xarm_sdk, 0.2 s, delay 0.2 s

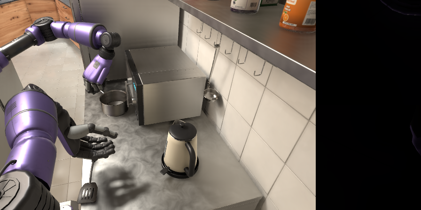R 693 -99 187, 96 -6 -27, -27 -13 -95, 47, tips 26 45 217, 37 118 219, 7 119 219, -22 119 213, -48 123 191. L 656 481 137, 9 42 -90, 81 50 31, 42, tips 26 -48 217, 41 -116 219, 11 -116 219, -17 -70 115, -38 -69 104. Camera 728 -747 829, 20 78 -59, 97 -25 0
right.set_servo_cartesian([693.4, -99.2, 186.6, -105.6, -7.9, -91.6])
right.set_gripper_position(239)
right.move_thumb(26.3, 45.3, 217.4)
right.move_index(36.7, 118.5, 218.9)
right.move_middle(7.0, 118.8, 219.0)
right.move_ring(-21.6, 119.4, 212.6)
right.move_little(-48.2, 123.4, 191.3)
left.set_servo_cartesian([656.2, 480.6, 136.6, 161.2, -17.1, 127.5])
left.set_gripper_position(213)
left.move_thumb(25.9, -47.8, 217.3)
left.move_index(41.3, -116.3, 219.1)
left.move_middle(10.8, -115.7, 219.2)
left.move_ring(-17.5, -70.4, 115.4)
left.move_little(-37.5, -68.6, 104.1)

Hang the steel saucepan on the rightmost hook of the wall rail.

right.set_servo_cartesian([693.7, -99.2, 186.8, -105.6, -7.9, -91.5])
right.set_gripper_position(238)
right.move_thumb(26.5, 45.1, 217.4)
right.move_index(36.7, 118.4, 218.9)
right.move_middle(7.0, 119.1, 218.9)
right.move_little(-48.2, 123.5, 191.3)
left.set_servo_cartesian([657.3, 488.7, 121.1, 161.2, -17.1, 127.5])
left.move_thumb(25.8, -47.9, 217.3)
left.move_middle(10.8, -115.9, 219.2)
left.move_ring(-17.6, -70.5, 116.0)
left.move_little(-37.0, -68.6, 104.0)
